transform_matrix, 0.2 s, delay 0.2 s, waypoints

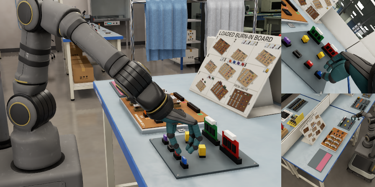R 410 -241 852, 7 0 -100, 100 -1 7, 13, tips 12 27 104, 18 52 105, 4 52 105. Base. Camera 143 -912 1185, 23 94 -26, 97 -25 -3
matrix: 0.011 0.997 0.070 0.410 1.000 -0.011 0.000 -0.241 0.001 0.070 -0.998 0.852; gripper: 0.013; thumb: 0.012 0.027 0.104; index: 0.018 0.052 0.105; middle: 0.004 0.052 0.105
base: 0.000 0.000 0.000

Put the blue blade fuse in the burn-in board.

matrix: 0.012 0.997 0.071 0.410 1.000 -0.012 -0.003 -0.242 -0.002 0.071 -0.997 0.842
